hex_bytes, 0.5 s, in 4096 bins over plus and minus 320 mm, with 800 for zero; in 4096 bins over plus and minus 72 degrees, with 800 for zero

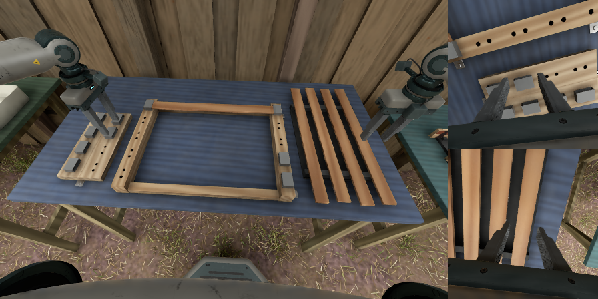R 484 490 407, 0 100 1, 100 0 -5, 55. L -394 500 471, 1 100 0, -17 0 -99, 58. Base. Head 3 54. Camera 576, 0 81 59, 100 0 0

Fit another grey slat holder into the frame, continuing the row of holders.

80080080080080080092E7BD7F88068097FE7B18C6800800800800800
